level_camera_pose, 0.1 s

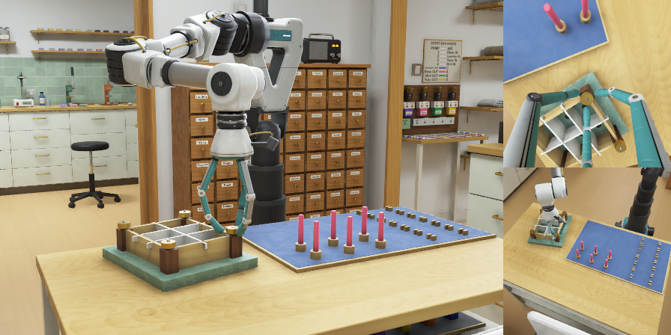R -39 303 1120, 0 100 0, -41 0 -91, 36, tips 0 -24 199, 21 12 199, -21 12 199. Base. Camera 1145, 0 16 99, 100 0 0
R490576530500600500459500409036t500500500i500500500m500500500 B500500500

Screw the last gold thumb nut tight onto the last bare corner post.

R490576530500600500518500402037m499501500
